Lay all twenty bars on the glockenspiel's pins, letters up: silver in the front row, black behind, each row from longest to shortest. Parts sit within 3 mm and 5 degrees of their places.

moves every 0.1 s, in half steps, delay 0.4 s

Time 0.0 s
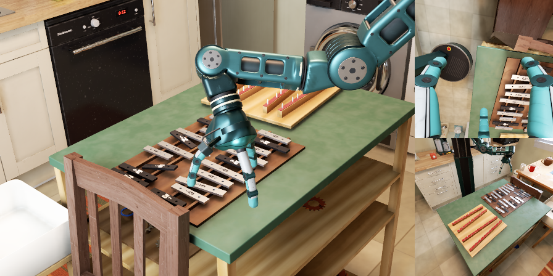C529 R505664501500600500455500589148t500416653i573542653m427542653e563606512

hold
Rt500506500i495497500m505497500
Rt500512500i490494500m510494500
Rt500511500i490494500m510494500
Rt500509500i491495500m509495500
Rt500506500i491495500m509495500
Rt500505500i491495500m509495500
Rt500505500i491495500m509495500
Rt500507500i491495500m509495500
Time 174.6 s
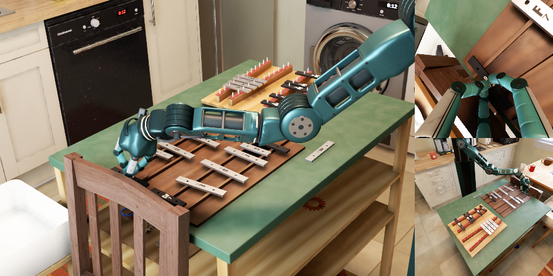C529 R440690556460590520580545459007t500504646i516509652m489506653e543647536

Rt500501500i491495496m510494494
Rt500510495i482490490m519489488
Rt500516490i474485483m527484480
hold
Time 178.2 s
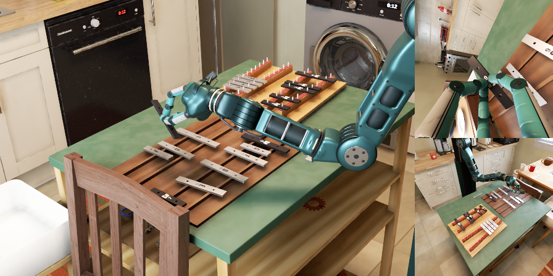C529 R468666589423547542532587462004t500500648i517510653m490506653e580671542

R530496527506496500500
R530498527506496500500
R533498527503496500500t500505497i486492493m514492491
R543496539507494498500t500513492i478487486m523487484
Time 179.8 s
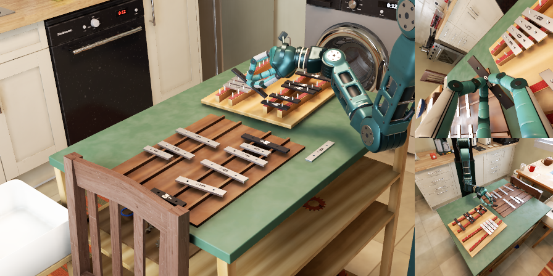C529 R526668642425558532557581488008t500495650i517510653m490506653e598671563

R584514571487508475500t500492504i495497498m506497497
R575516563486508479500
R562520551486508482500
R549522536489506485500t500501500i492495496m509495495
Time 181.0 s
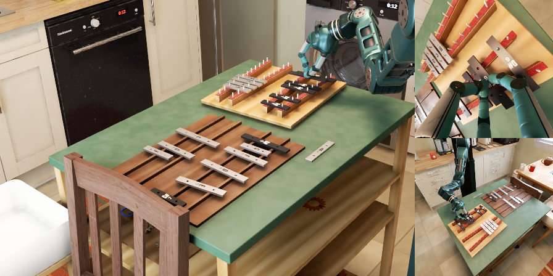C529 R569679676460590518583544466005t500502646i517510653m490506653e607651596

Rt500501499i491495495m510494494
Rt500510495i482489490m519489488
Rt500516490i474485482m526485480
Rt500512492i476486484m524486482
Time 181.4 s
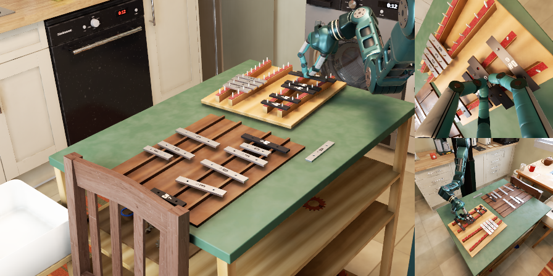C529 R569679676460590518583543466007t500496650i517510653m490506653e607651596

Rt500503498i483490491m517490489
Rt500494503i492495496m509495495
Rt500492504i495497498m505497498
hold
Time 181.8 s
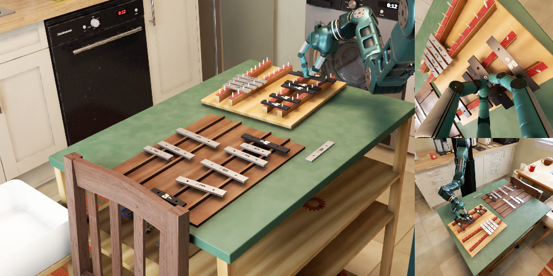C529 R569679676460590518583543466004t500500648i517510653m490506653e607651596

hold
Rt500504498i488493494m512493493
Rt500512493i479488487m521488485
Rt500516490i474485482m527485479
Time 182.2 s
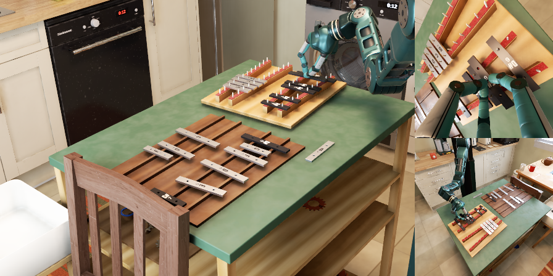C529 R569679676460590518583543466006t500498649i517510653m490506653e607651596

Rt500511494i476486485m524486482
Rt500501500i484491491m517490489
Rt500494504i492495496m509495495
Rt500492503i495497497m505497497
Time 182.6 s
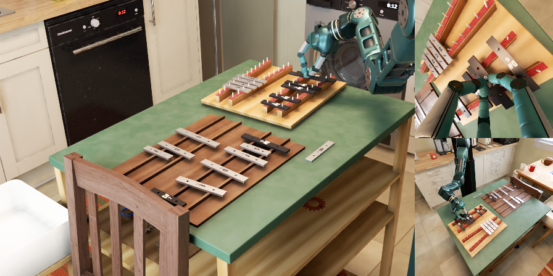C529 R569679676460590518583543466005t500498649i517510653m490506653e607651596

R499504499500502500500
R497508500i495497498
R497510500t500504498i488493494m512493493
R499510501t500512494i479488488m522488485
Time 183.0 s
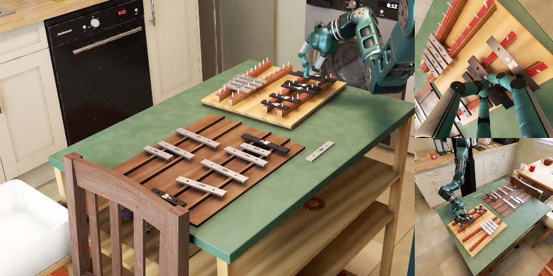C529 R569679676460590518583543466004t500500648i517510653m490506653e607651596

R500512500t500516491i474485483m527485480
R500512500t500511493i475486484m525486481
R501512499t500502499i483490490m518490488
R500510500t500494503i491495495m510494494
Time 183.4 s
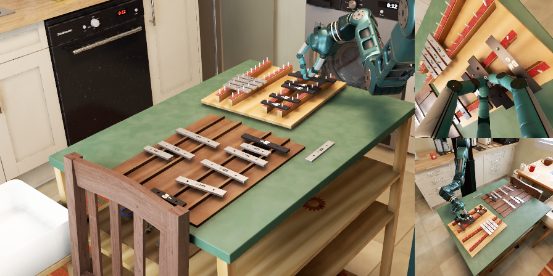C529 R569680676460590518583543465007t500495649i517510653m490506653e607651596

Rt500492504i495497498m505497497
hold
hold
Rt500501500i492495496m509495496
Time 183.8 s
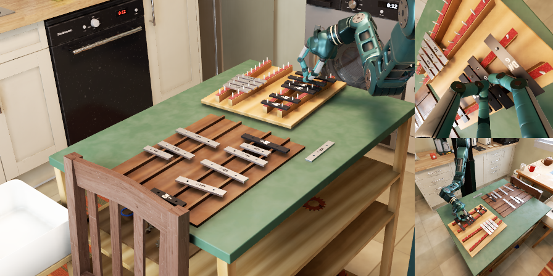C529 R569683676460590518583543465006t500502646i517510653m490506653e607652595

Rt500509495i483490490m518490488
Rt500515491i474485483m526485481
hold
Rt500504498i482490490m518489488
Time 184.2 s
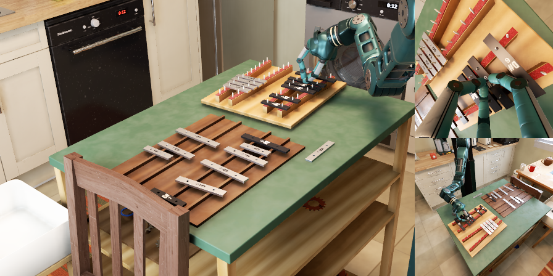C529 R569684677460590518583543465007t500495650i517510653m490506653e607652595

Rt500496502i490494495m510494494
Rt500493503i493496496m507496496
Rt500489504i496498498m502499498
Rt500483503i501501499m494503499
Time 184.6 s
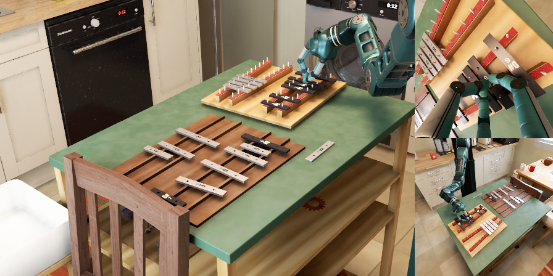C529 R569683677460590518583543465005t500501647i517510653m490506653e607652595

Rt500481503i503502500m490506500
Ri504502500m490506500
hold
Rm497502500
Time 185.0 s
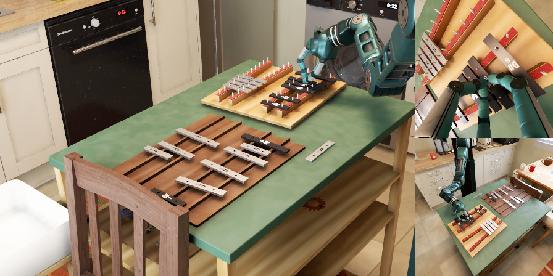C529 R569683677460590518583543465007t500496649i517510653m489506653e607652595

hold
R500496497503500500500
R495482493509500502500
R491468483514496505500
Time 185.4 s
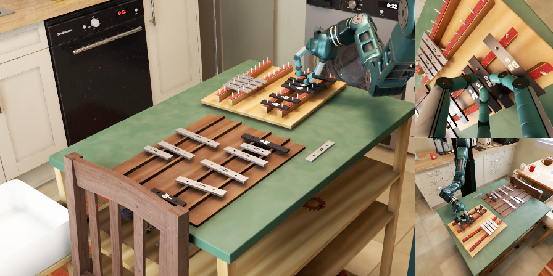C529 R569683677460590518583544465028t500477652i520511652m481511652e607652595

R483458463526488504500
R473460443538478499500
R465474428555466487500
R464488427569460474500
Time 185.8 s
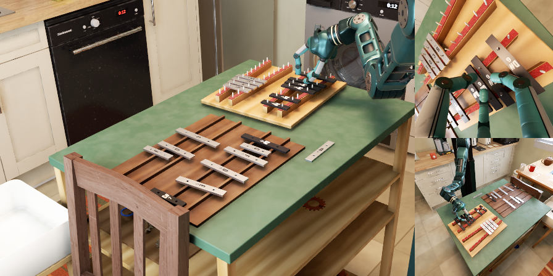C529 R568681676459589522583546467030t500477652i520512653m480512652e607653594

R471496439576460466500
R479498454577460459500
R484500464576460455500
R488504468573462452500
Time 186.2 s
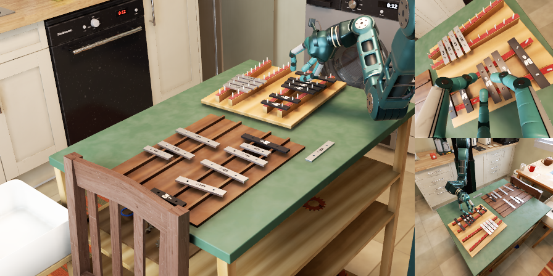C529 R562673664458580543588547500030t500477652i520512653m480512653e605662582

R491504468571460451500
R488498468570458450500
R484492470568458448500
R481486470568456448500
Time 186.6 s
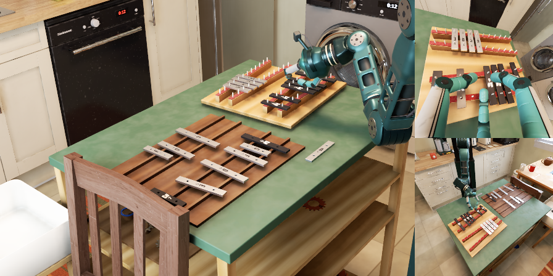C529 R558672655462558572590504544030t500477652i520512653m480512653e603671565

R479482470568456448500
R474476469568454448500
R471474466567454450500
R468474463565452448500
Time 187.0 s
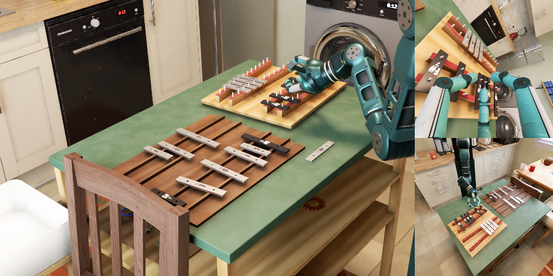C529 R555671648455532583564446555030t500477652i520512653m480512653e604674554

R466474464565452448500
R467476462564452447500
R468480461564452447500
R471484460564452444500
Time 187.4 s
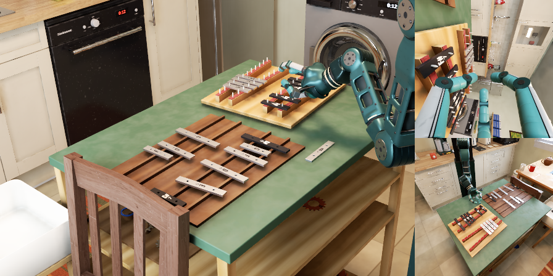C529 R550666642438513577525410536030t500477652i520512653m480512653e604675548

R474492460562452443500
R477502460559452440500
R482512460556452440500
R488520460555452439500
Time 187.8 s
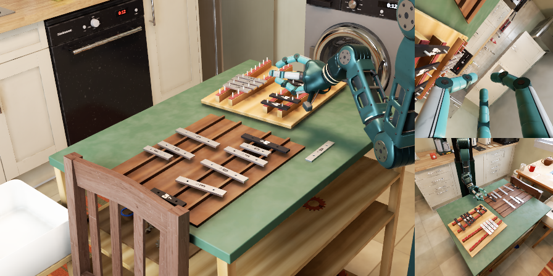C529 R541661632415511552477404483030t500477652i520512653m480512653e603675547

R492528461555452436500
R497532462553452435500
R500532465550452435500
R500528467550450435500
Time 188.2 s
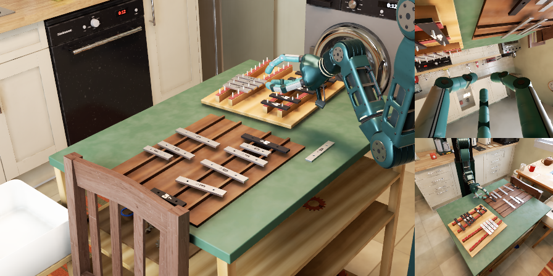C529 R537662622410532529457439434030t500477652i520512653m480512653e602675547

R498522469551448438500
R494516468552448439500
R487512464554446441500
R478508459552444445500
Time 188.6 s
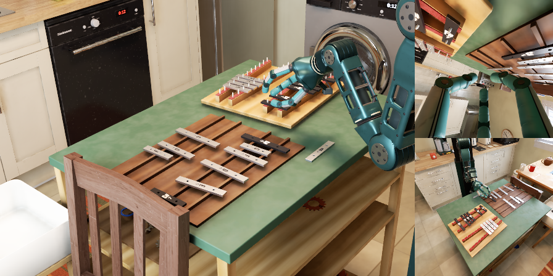C529 R537669615423561518466484407030t500477652i520512653m479512653e601675546

R469512448549444452500
R465522444542448460500
R470540449527460470500
R480550463513474480500
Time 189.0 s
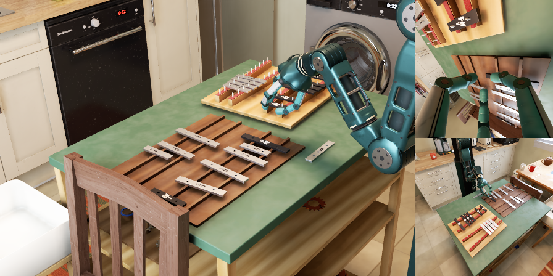C529 R535674607453585523515534407030t500477652i520512653m479512653e600675543

R492546476504484487500
R498534487501492493500
R500518494
hold
